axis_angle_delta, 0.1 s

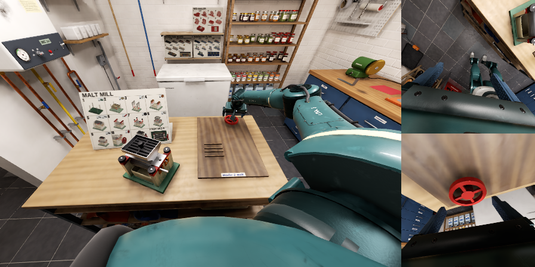R 591 -591 71, 38 -32 -87, 63 78 -1, 106. L 298 271 368, 0 0 -100, 0 -100 0, 110. Base. Head -32 43. Camera 100 -44 565, 62 -39 -68, -53 -85 0

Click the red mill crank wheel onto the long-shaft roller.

right position: 0.1 0.0 -0.3; rotation: 0.35 -0.14 -0.93 0.1
left position: 0.0 0.0 0.0
base: 0.0 0.0 0.0
head: 0.2 0.0
